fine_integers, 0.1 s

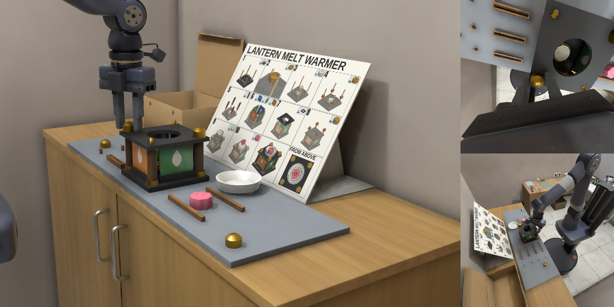R 432 25 125, 0 0 -100, 51 -86 0, 34. Base. Camera -37 -1075 414, 53 80 -29, 84 -55 1
43242,2510,12527,-30310,-8226,-38,3380,0,0,0

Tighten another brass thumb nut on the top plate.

43229,2566,12503,-27359,-15415,-20,3380,5,0,1
